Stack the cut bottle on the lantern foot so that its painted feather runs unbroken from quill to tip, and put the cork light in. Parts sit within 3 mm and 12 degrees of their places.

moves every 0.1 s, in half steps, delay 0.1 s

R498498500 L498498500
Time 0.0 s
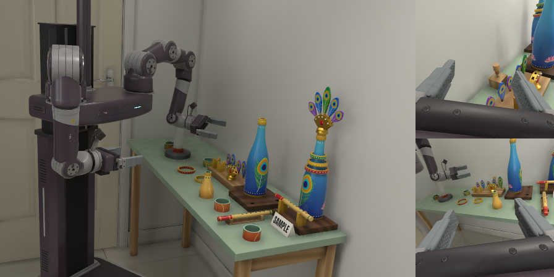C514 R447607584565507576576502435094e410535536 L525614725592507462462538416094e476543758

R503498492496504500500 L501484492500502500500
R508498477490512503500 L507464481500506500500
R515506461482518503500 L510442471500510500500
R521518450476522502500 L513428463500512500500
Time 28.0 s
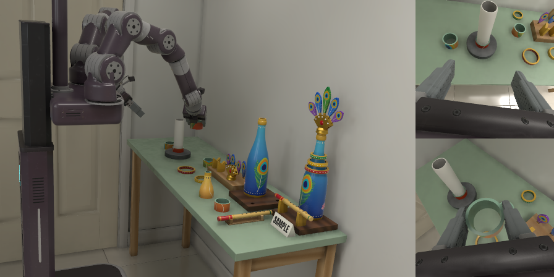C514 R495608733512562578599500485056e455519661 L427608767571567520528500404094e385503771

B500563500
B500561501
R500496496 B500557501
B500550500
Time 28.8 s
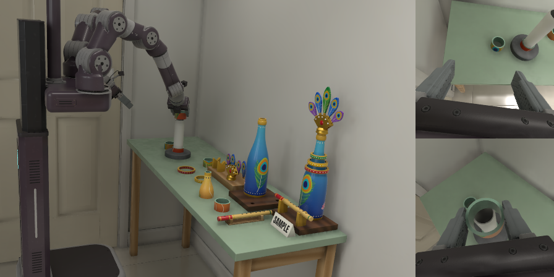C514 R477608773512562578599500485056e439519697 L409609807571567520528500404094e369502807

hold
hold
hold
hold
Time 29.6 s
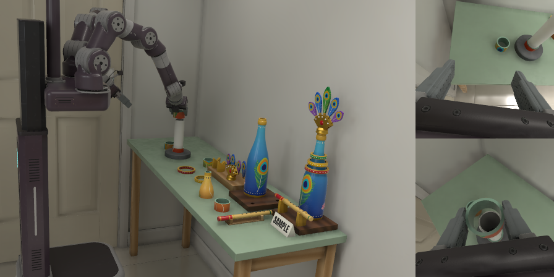C514 R475608777512561578599500485056e438519701 L407609810571567520528500404094e367503811

R504502498
R508506499
R506508498
R502508498
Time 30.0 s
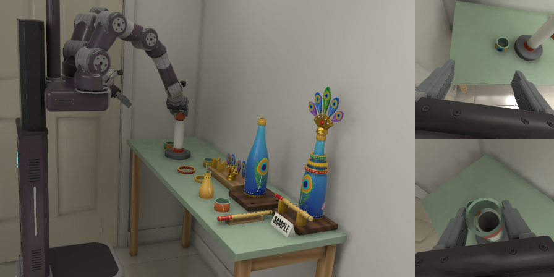C514 R476609777512561578599500485056e438520701 L407609810571567520528500404094e367502811

R500514498
R498520498
R498528496
R500536496
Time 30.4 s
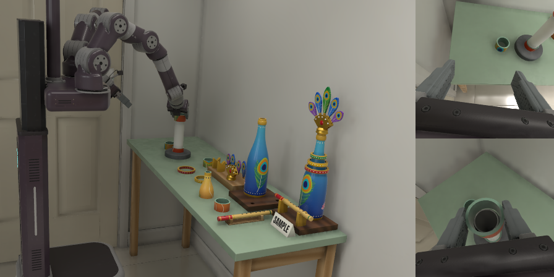C514 R477613777512561578599500485056e439523702 L407609810571567520528500404094e367502811

R500548498
R500560498
R500574496
R500584496
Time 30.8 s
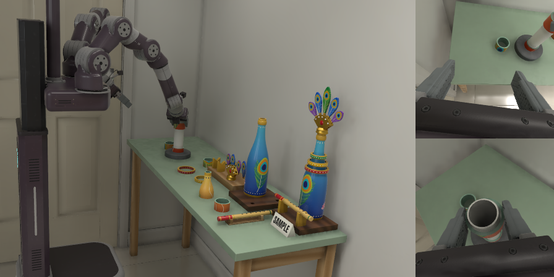C514 R477624777511561578599500486056e441532703 L407609810571567520528500404094e367502811

R498578496
R498564496
R500546496
R500532496
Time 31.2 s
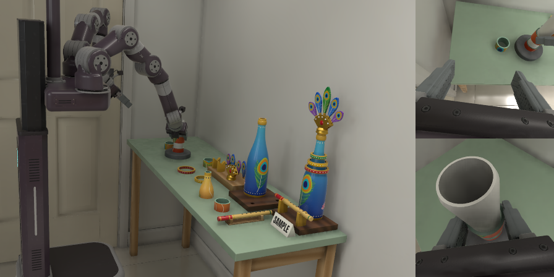C514 R477641777511561578599500486056e442548705 L407609810571567520528500404094e367502811

R498518496
R498510496
hold
hold
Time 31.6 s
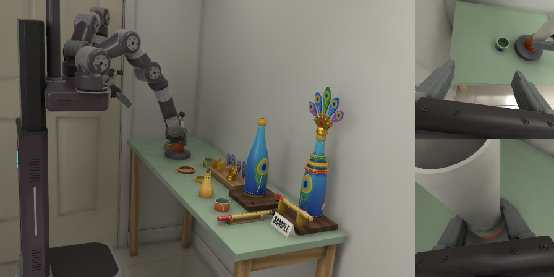C514 R477646777512561578599500485056e442553705 L407609810571567520528500404094e367502811

hold
hold
R500498498500500500517
hold
hold
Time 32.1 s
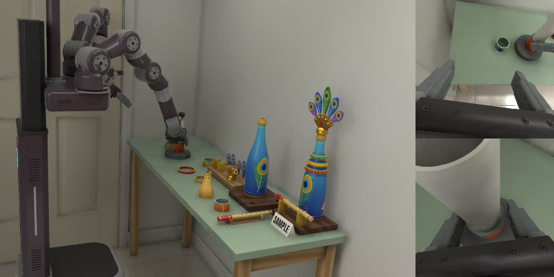C514 R477646777512561578599500485073e442553705 L407609810571567520528500404094e367503811

hold
R497492484500500500508
R493484458
R493474430500506500500
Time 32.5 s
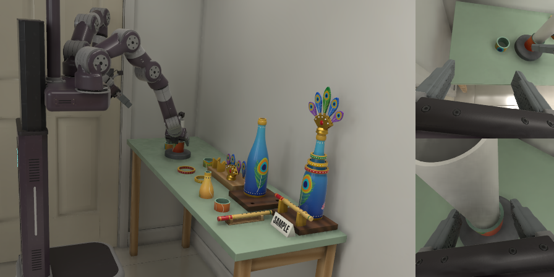C514 R476645774512562578599500485081e442552704 L407609810571567520528500404094e367503811

R500468412500516500500
R507466401500524500500
R513464399500530500500
R519466398500532500500e495452456 Le500500498
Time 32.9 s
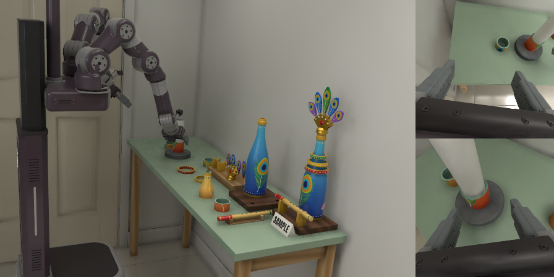C514 R477638755523562575596500472081e441542695 L407609810571567520528500404094e367503811

R525470398500534500500
R527474396500534500500
R526480394500534500500
R526484392500534500500
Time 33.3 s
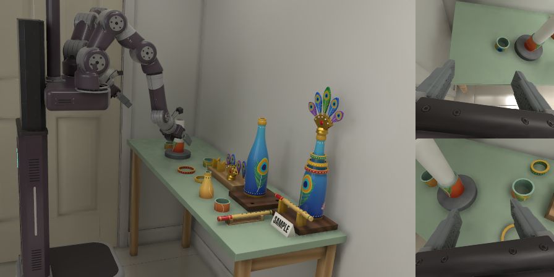C514 R482632733540562568586500449081e440532684 L407609810571567520528500404094e367503811

R526488392500534500500
R526490392500534500500
R526494390498534500500
R526496390498534500500
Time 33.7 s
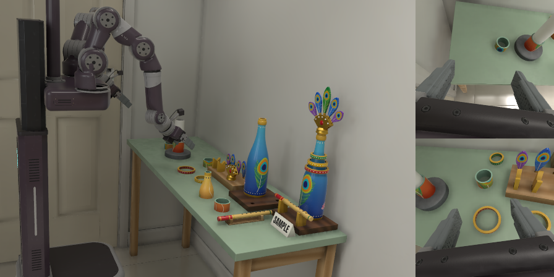C514 R488630709555562556571500429081e440528674 L407609810571567520528500404094e367503811

R524498390500534500500
R524498390500534500500
R524500388498534500500
R524504388498536500503
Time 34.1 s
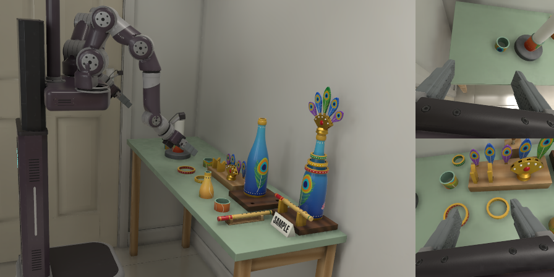C514 R493629686567562541552501414081e441526663 L407608810571567520528500404094e367502811

R524506388498536500500
R524508388498534500500
R524510386500534500500
R522512388500536500500
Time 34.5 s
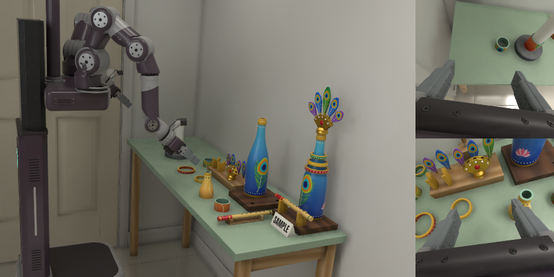C514 R498631662575562523529500404084e441527652 L407608810571567520528500404094e367502811

R520516388498536500500e534512449 Le500500498
R520518388498534500500
R520522388498534500500
R519520398498532500500e492528474
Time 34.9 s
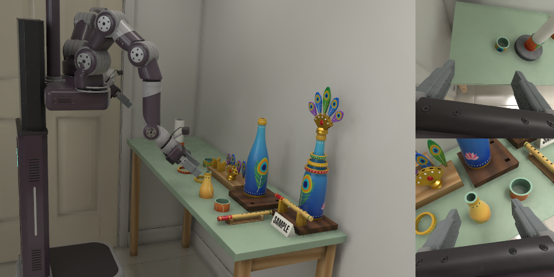C514 R504636635578562502502501400084e446532639 L408608810571567520528500404094e367502810

R514516417498528500500e489524483 Le500500502
R508510445498520500500
R502502476
R499500492
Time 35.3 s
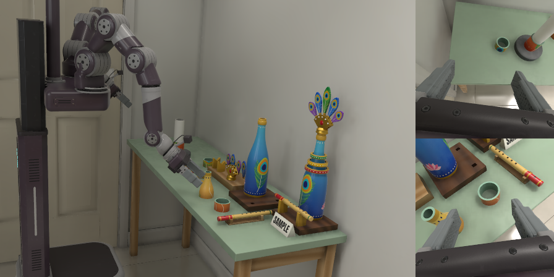C514 R506638623578562491488500401084e445536636 L407608810571567520528500404094e367502811

hold
hold
R522516494
R547536489
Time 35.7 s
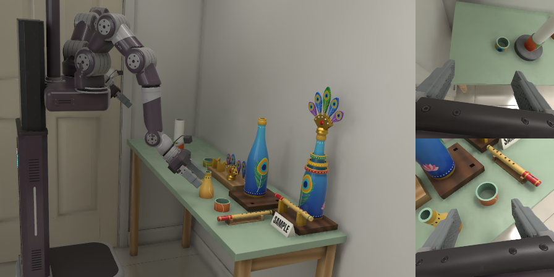C514 R506639622578562490488500401084e445536636 L407608810571567520528500404094e367502811

R567550483
R577556482
R569556485
R553550488500500500489
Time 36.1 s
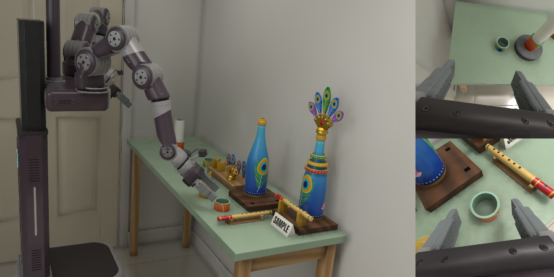C514 R522650619578562491488500401084e451549636 L408608809571567520528500404094e367502811

R531536492
R516520497
R506508500
hold
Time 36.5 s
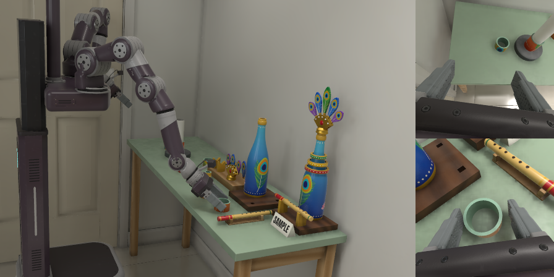C514 R529657618578562491488500401073e454560636 L407608809571567520528500404094e367502811

hold
R498498498500500500460
R498498498500500500460
R498498500500500500460
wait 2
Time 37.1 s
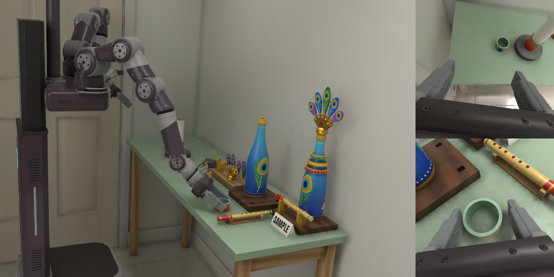C514 R529658618578562490488500401073e454561636 L407608810571567520528500404094e367502811

R500498498500500500460
R500498498500500500490
R498498500500500500490
R498498500500500500490
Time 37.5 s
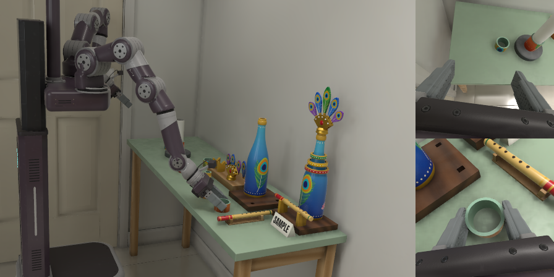C514 R529658618578562490488500401057e454561636 L407608810571567520528500404094e367502811

hold
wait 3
R492470507500496500500 L478498498500498500500
R481444515500490500500 L456498495500496502500
R460432531502478498500 L437500494498494502500
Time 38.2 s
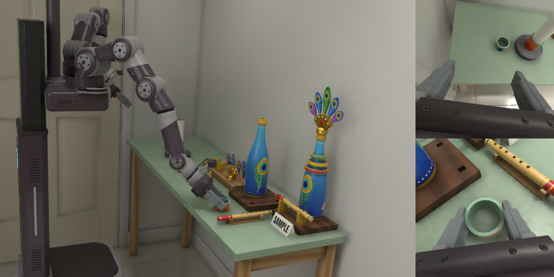C514 R528656618578562491489500401057e454558636 L406608809571567521528500404094e365503811

R441434548502468498500 L429500493498492502500
R430436559502462500500 L437500492498492504500
R428442561502460500500 L454500495
R426446563502460500500 L474500498500498502500
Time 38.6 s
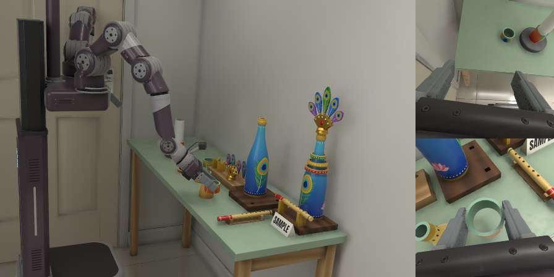C514 R517642627578562507509499400057e450541634 L392609808569569524533500406094e350502810

R426446563502460500500
R427448567502460500500
R427452571502460500500
R427458575502460500500
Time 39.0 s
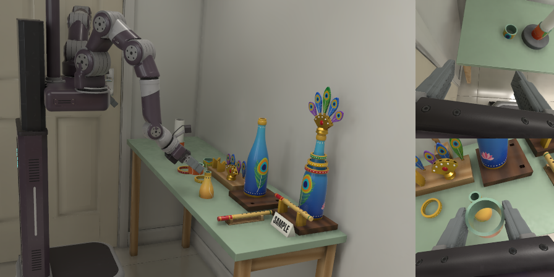C514 R500630641573562528537499407057e443527633 L389609807568569525534500406094e346502810

R427462579502460500500
R428468583502458500500
R430472587502458500500
R432478591504460500500
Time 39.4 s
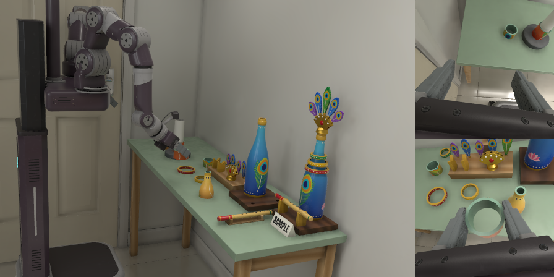C514 R485622658561563548562499422057e439518636 L389609808568569525534500406094e346502810

R436484593502460500500
R439488595502460500500
R439492597502460500500
R441496596502460500500e522498551 Le500500498
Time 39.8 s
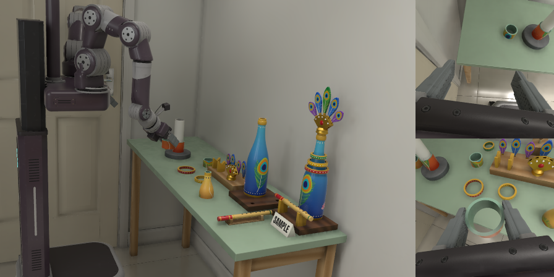C514 R471619678545563564582499443057e438514644 L389609808568569525534500406094e346502810

R443498596502462500500e522500557 L500498498
R443498594502462500500e513500565
R443498594502460500500
R443498594502460502500
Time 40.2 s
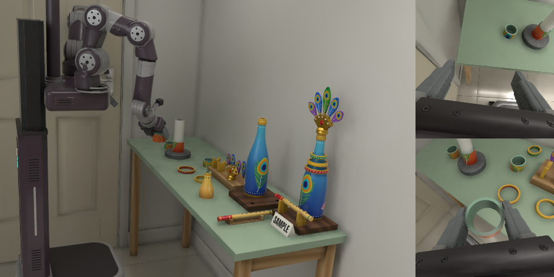C514 R459618700525563574595499468057e441513657 L389609807568569525534500406094e346502809

R442498592502462502500
R442498592502462500500
R442498590502462500500
R442498590500460500500
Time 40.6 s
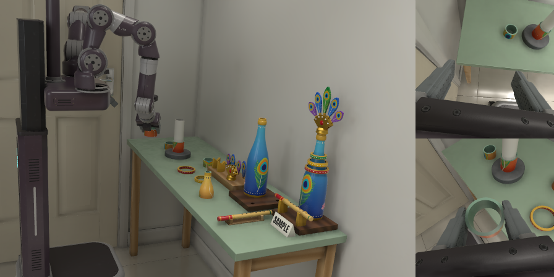C514 R447618721503563578600500496057e440514674 L389609808568569525534500406094e346502809

R444498588502462500500
R453496574502468500500
R464496555502474500500
R480498529
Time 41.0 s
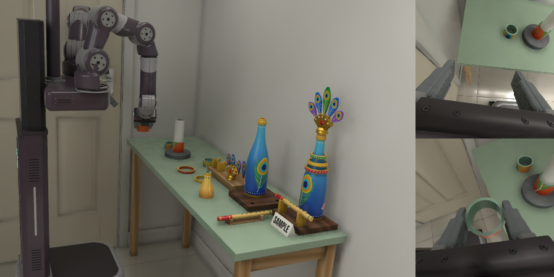C514 R435618740482563576597500523057e437514689 L389609808568569525534500406094e346502809

hold
R498498498500498500500
hold
hold
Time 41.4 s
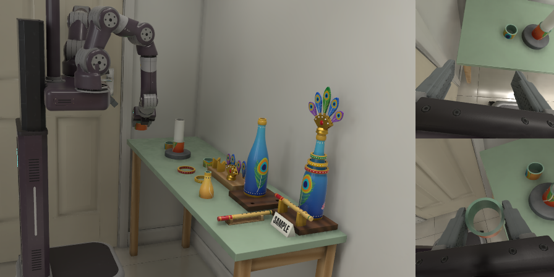C514 R433618744477562575596500529057e436515692 L389609808568569525534500406094e346502809

hold
B506497500
B515492500
B525487500
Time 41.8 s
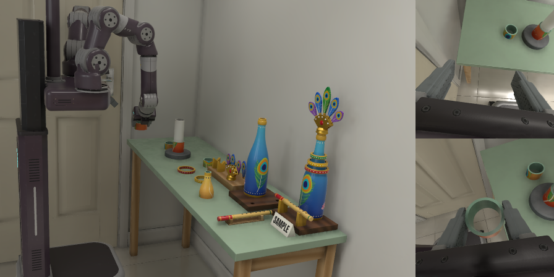C514 R433618744477563575596500530057e437515692 L389609808568569525534500406094e347502809

B535483500
B544478499
B550474499
B554472500
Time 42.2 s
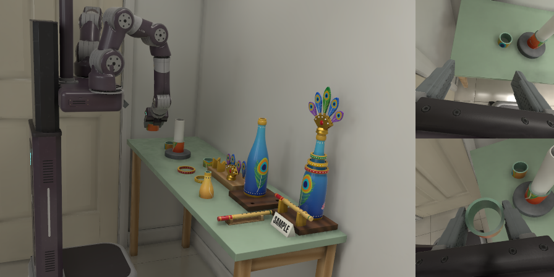C514 R450618743477563575596500529057e453515691 L406609807568569525534500406094e363502809

B557471500
B558471499
B556472499
B552474500
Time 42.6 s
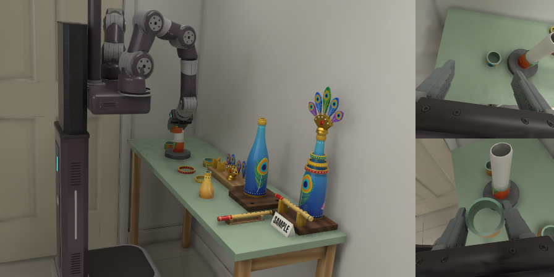C514 R477618741477563575596500529057e480515690 L434609805568569524534500406094e391502807

B546477500
B539480500
B530484500
B520490500
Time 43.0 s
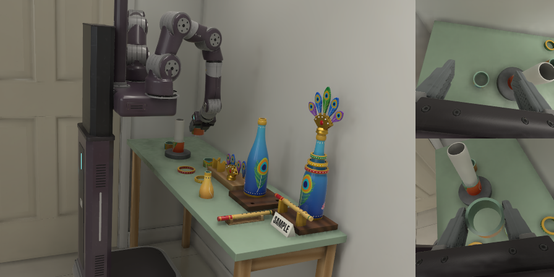C514 R501618741477562575596500529057e503515689 L457609804568570524534500406094e413502806

B509496499
hold
hold
hold
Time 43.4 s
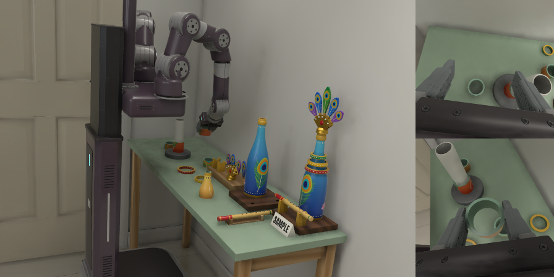C514 R506618740477562575596500529057e509515688 L463609804568569524534500406094e419502806

hold
hold
R502498498
hold
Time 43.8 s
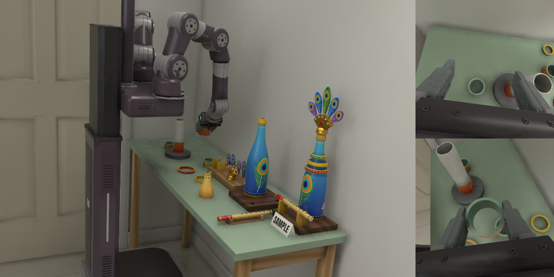C514 R506618740477563575596500529057e509515688 L463609804568569524534500406094e420502806

hold
hold
R483484511500490500500
R464470527502480500500
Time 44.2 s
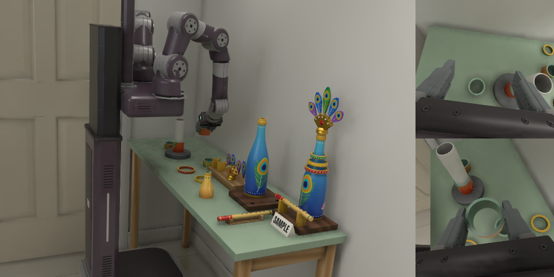C514 R506618740477563575596500529057e509515688 L463609804568569524534500406094e420502806

R453462541502474500500
R448462552500470502500
R446468560500466502500
R446478562502466502500
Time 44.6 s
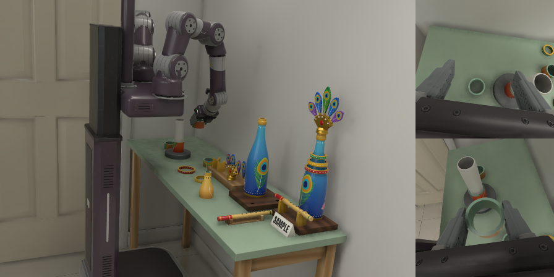C514 R497611749464563569589500546057e504509694 L463609804568569524534500406094e420502806

R446486560502466500500
R444490560500466500500
R444494560500466500500
R448496558502468500500
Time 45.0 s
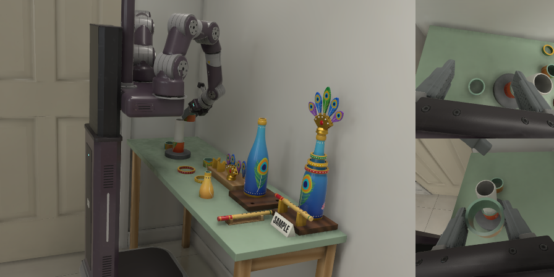C514 R485608763448563558574500567057e499510704 L463609804568569524534500406094e420502806

R457496549502472500500
R467496538502480502500
R481498519502490502500
R494498504500496500500
